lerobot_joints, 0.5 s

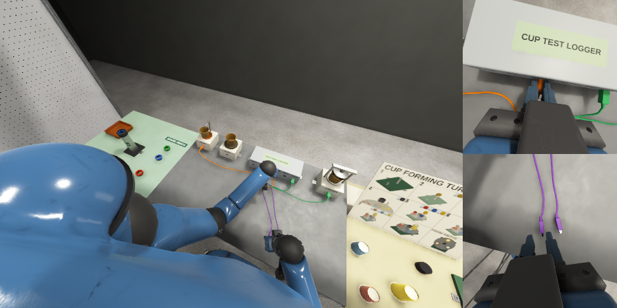R joints -37 -25 132 -3 -93 11, 288 -76 57, 23 11 -97, 43 -90 0, 26. L joints -22 18 82 -12 -69 22, 631 39 52, 53 -1 -85, -2 -100 0, 12. Torso joints 745. Base. Camera 100 31 815, 57 26 -78, 41 -91 0
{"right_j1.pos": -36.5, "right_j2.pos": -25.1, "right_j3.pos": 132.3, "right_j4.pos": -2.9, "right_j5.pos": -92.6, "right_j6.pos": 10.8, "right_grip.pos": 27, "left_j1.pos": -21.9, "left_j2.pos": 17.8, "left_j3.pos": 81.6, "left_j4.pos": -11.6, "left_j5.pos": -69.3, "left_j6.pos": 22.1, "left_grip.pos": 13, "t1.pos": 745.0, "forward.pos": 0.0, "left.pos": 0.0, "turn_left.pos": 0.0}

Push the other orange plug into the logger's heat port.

{"right_j1.pos": -36.7, "right_j2.pos": -26.5, "right_j3.pos": 130.0, "right_j4.pos": -3.6, "right_j5.pos": -89.0, "right_j6.pos": 13.4, "right_grip.pos": 27, "left_j1.pos": -21.9, "left_j2.pos": 17.9, "left_j3.pos": 81.6, "left_j4.pos": -11.6, "left_j5.pos": -69.4, "left_j6.pos": 22.0, "left_grip.pos": 28, "t1.pos": 745.1, "forward.pos": -0.3, "left.pos": 0.0, "turn_left.pos": 0.0}
